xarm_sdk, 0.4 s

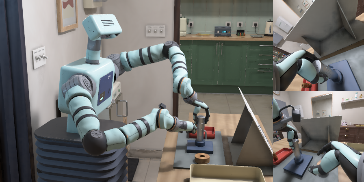R 506 -95 143, -3 77 -64, 100 8 5, 25, tips 13 13 104, 12 65 105, 5 37 62. L 548 54 142, 0 0 -100, -82 -57 0, 31, tips 13 -14 105, 18 -59 106, 3 -57 106. Camera 726 -1706 729, -26 93 -24, 96 26 -1
right.set_servo_cartesian([505.9, -94.6, 142.6, 175.6, -50.0, 98.2])
right.set_gripper_position(266)
right.move_thumb(13.1, 13.3, 104.3)
right.move_index(12.5, 65.5, 105.3)
right.move_middle(5.1, 36.6, 62.0)
left.set_servo_cartesian([547.5, 54.0, 142.4, 180.0, 0.3, -54.9])
left.set_gripper_position(329)
left.move_thumb(12.9, -14.4, 104.5)
left.move_index(18.1, -58.9, 105.9)
left.move_middle(3.0, -57.4, 105.6)

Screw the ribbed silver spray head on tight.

right.set_servo_cartesian([505.8, -94.8, 142.6, 175.6, -50.0, 98.2])
right.set_gripper_position(268)
right.move_thumb(13.2, 14.0, 104.3)
right.move_index(12.5, 66.0, 105.2)
right.move_middle(4.8, 36.8, 61.4)
left.set_servo_cartesian([546.4, 52.8, 142.3, 179.7, 0.1, -92.2])
left.set_gripper_position(144)
left.move_thumb(14.7, -42.6, 96.2)
left.move_index(16.8, -38.3, 98.6)
left.move_middle(3.5, -49.6, 101.9)
